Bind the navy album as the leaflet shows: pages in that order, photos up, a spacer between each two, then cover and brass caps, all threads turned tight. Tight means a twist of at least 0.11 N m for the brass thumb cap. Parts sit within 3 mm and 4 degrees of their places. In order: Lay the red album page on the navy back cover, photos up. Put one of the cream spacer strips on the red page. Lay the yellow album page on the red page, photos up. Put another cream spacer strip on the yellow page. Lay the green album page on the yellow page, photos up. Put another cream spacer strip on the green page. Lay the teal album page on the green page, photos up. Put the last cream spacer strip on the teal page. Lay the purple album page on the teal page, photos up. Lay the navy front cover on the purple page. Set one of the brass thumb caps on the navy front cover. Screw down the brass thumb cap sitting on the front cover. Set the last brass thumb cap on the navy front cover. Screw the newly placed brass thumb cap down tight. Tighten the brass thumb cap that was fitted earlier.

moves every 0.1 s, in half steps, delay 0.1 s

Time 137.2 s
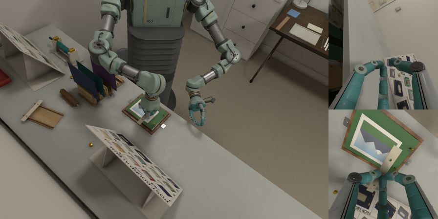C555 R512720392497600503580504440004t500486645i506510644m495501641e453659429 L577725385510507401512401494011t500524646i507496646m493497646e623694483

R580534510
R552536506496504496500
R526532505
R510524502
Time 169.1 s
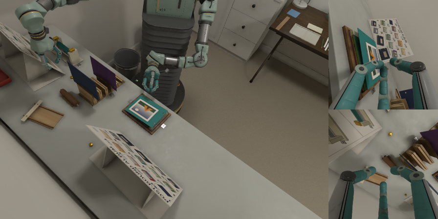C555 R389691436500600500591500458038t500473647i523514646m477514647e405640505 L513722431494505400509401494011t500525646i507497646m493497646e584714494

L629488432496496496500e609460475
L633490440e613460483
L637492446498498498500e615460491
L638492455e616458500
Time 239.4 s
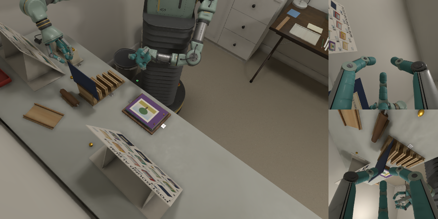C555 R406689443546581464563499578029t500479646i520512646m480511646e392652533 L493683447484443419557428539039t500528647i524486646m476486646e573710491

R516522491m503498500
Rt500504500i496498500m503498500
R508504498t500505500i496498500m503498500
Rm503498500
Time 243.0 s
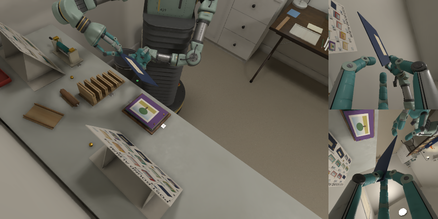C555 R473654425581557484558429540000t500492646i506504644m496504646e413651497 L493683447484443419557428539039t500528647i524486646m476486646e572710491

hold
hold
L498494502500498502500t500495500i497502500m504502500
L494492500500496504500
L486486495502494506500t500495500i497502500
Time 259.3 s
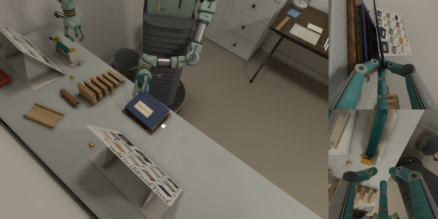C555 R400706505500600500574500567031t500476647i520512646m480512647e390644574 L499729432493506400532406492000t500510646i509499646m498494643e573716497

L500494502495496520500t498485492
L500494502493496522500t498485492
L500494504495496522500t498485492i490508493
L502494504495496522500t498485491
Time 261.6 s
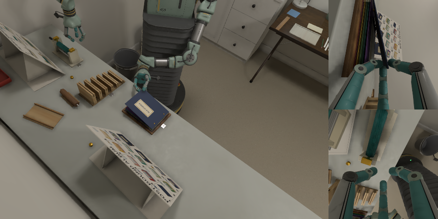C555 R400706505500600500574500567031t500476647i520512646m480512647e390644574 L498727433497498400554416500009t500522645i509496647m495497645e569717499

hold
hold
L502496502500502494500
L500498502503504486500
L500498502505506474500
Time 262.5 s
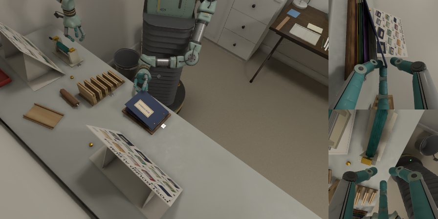C555 R400706505500600500574500567031t500476647i520512646m480512647e390644574 L498728433494502400539408496012t500527647i509496647m495497645e571716497

L494502508506508464500
L491500512503506474500
L487498515
L485496517e482496501
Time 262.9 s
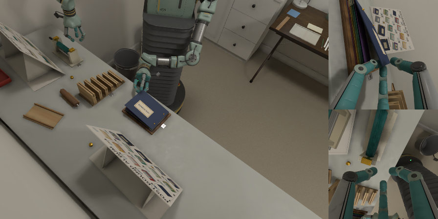C555 R400706505500600500574499567031t500476647i520512646m480512647e390644574 L496729434490507401518402491012t500527647i509495647m495497645e572715496

L483496519
L487496525
L490494534
L498486544
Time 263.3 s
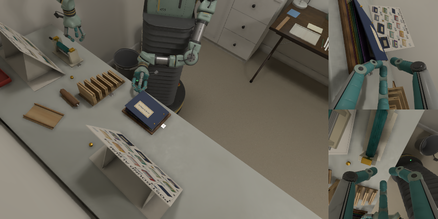C555 R400706505500600500574499567031t500476647i520512646m480512647e390644574 L494729437490508401517402491012t500527647i508495647m495497645e570715497

R502496502 L510474549i498501499
L533464532e528508499
L558460507e553498482
L585468472e582486466
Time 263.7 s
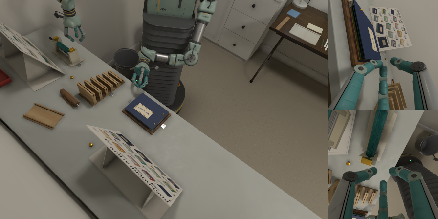C555 R400706505500600500574499567031t500476647i520512646m480512647e390644574 L495725443489508401517402490012t500527647i508496647m495497645e571718499

L607480445500502500500e602476459
L619490430e618468458
L628496426e626462464
L632496428498502502500e628458470
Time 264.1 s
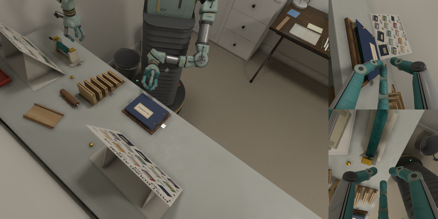C555 R400706505500600500574500567031t500476647i520512646m480512647e390644574 L511723435489508401517402490012t500527647i508496647m495497645e586715494

L635498434498502502500e631456478
L639498441498504502500e631454488
L643500447e632452498
L646498455500504500500e632450508
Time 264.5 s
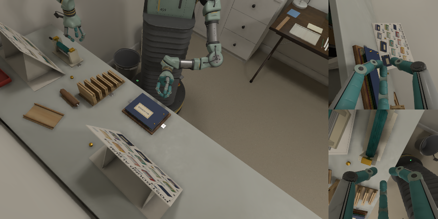C555 R400706505500600500574499567031t500476647i520512646m480512647e390644574 L531723424487507401517402491012t500527647i508496647m495497645e606709490

L648500461e627448516
L650500467500504500500e625448524
L650498471500504500500e621446532
L651500475500504500500e616444540
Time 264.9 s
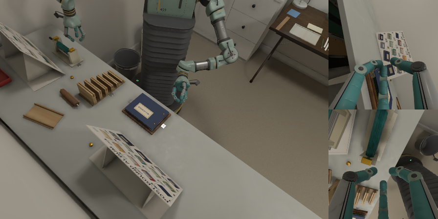C555 R400706505500600500574500567031t500476647i520512646m480512647e390644574 L551723418486507401517402491012t500527647i508496647m495497645e626701492

L649498477500504500500e608442543
L651498475500504500500e600440547
L649496473500504500500e590442546
L646494467500504500500
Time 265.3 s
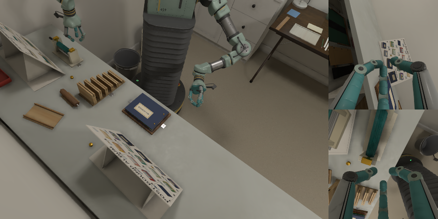C555 R400706505500600500574500567031t500476647i520512646m480512647e390644574 L577723414483507402517402490012t500527647i508496647m495497645e643692498

L638492461502504498500
L616492461502504498500
L590492468
L555494481
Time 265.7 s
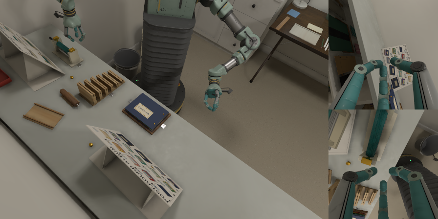C555 R400706505500600500574500567031t500476647i520512646m480512647e390644574 L597723408481508402516402489012t500527647i508496647m495497645e654684505

L529496489
L512498497
L504498500
hold
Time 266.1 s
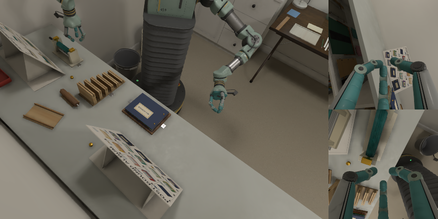C555 R400706505500600500574500567031t500476647i520512646m480512647e390644574 L602722406481508402516402489012t500527647i508496647m495497645e657682507

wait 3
L500498502
hold
hold
L500498502 B503500499
B510501498
B521501495
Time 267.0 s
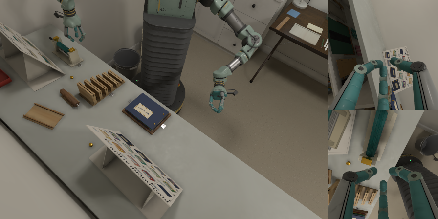C555 R400705505500600500574500567031t500476647i520512646m480512647e390644574 L601722406480508402515402489012t500527647i508496647m495497645e657682506

B533502493
B543502490
B550502489
B555502487
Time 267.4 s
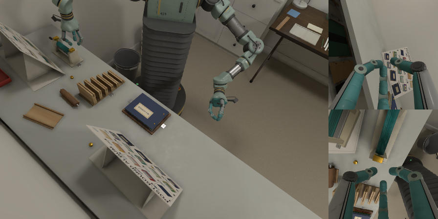C555 R399706494500600500576500565031t500476647i520512646m480512647e390644565 L598722390478508403515402488012t500527647i508496647m495497645e656683492

B557503487
B556503487
B553502488
B548502489
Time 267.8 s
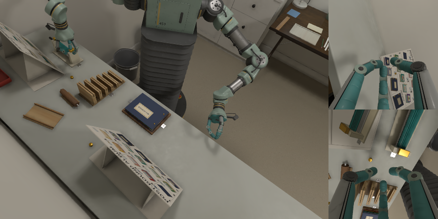C555 R397706477500600501578499563031t500476647i520512646m480512647e391644547 L593723367475508403515402488012t500527647i508496647m495497645e653682465

B540502491
B530501493
B519501496
B508500498
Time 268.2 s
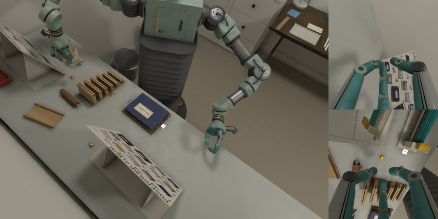C555 R395706463500600501579499561031t500476647i520512646m480512647e390644535 L587723347472508404514402487012t500527647i508496647m495497645e651682445

hold
hold
hold
hold
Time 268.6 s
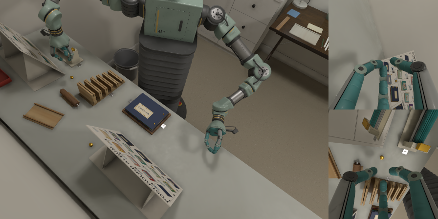C555 R395705464500600500580500561031t500476647i520512646m480512647e390644534 L587722348472508404514402488012t500527647i508496647m495497645e651682443

hold
hold
hold
hold
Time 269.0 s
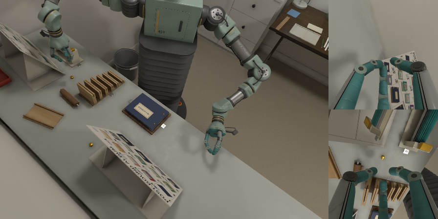C555 R395706462500600501579499561031t500476647i520512646m480512647e390644533 L587723346472508404514402487012t500527647i508496647m495497645e650682442

hold
hold
hold
R504512500
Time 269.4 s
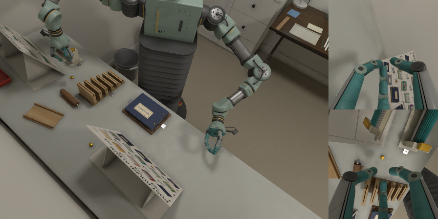C555 R395706463500600500579500561031t500476647i520512646m480512647e390644533 L587722347472508404514402487012t500527647i508496647m495497645e650682442

R506528500498500502500
R508558500496498502500
R508584498
R506604498
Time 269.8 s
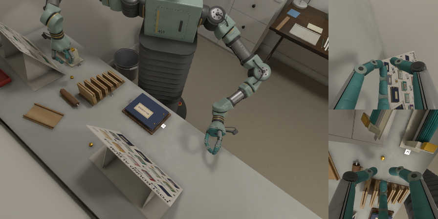C555 R395709463500600500579500561031t500476647i520512646m480512647e390644533 L587722347472508404514402487012t500527647i508496647m495497645e650682442

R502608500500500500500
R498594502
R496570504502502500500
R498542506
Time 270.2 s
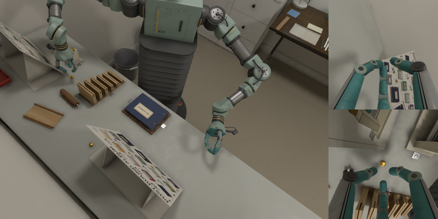C555 R396725462500600499579501561031t500476647i520512646m480512647e389646530 L587722347472508404514402487012t500527647i508496647m495497645e650682442

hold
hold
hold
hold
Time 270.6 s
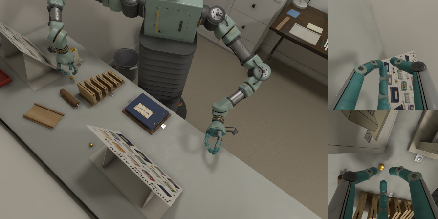C555 R395731463500600500580500561031t500476647i520512646m480512647e389646528 L587722347472508404514402487012t500527647i508496647m495497645e650682442

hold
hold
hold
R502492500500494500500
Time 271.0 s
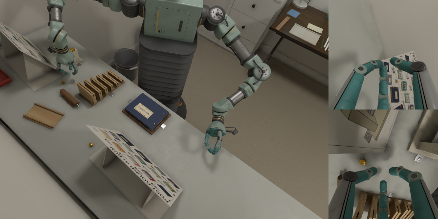C555 R395731463500600500580500561031t500476647i520512646m480512647e389646528 L587722347472508404514402487012t500527647i508496647m495497645e650682442

R502488498500488500500
R502480494500478500500
R504476490500470500500
R505470488500460500500
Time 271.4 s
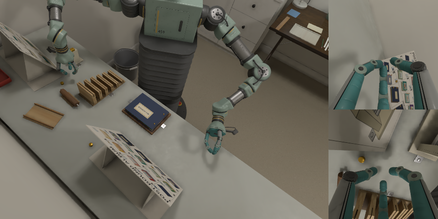C555 R395730462500600500575500566031t500476647i520512646m480512647e389646528 L587722347472508404514402487012t500527647i508496647m495497645e650682442

R507468486500454500500
R507468486500450500500
R507470488500448500500
R507474488500448500500
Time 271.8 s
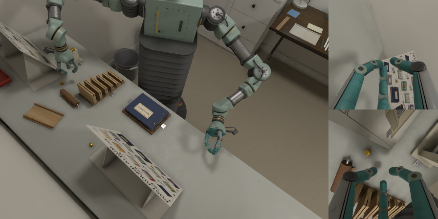C555 R396725460500600500557500582031t500476647i520512646m480512647e389646527 L587722347472508404514402487012t500527647i508496647m495497645e650682442

R507476488500448500500
R507480488500448500500
R506482490500448500500
R506484490500448500500
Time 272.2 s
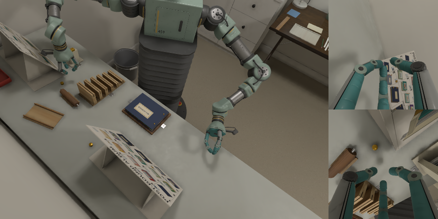C555 R397722458500600500533500595031t500476647i520512646m480512647e389646526 L587722347472508404514402487012t500527647i508496647m495497645e650682442

R506486490500448500500
R506488492500448500500e496508490
R504490492500448500500e496508490
R504492492500448500500e498508490
